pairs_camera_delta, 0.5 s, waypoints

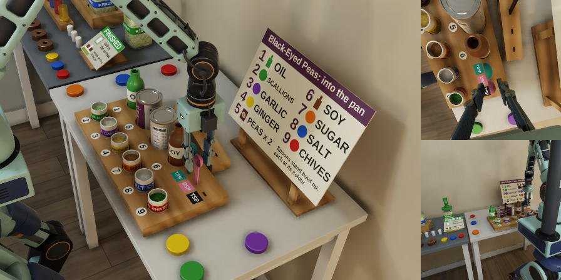R -30 48 1219, -5 75 66, 87 -28 40, 36. Base. Camera 951, 5 -75 -65

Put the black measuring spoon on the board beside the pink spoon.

position x=+4 y=-59 z=-39 rotation rx=+0.0 ry=+0.1 rz=-0.1 grip=-3 | base forward=+0 left=+0 turn_left=+0.0
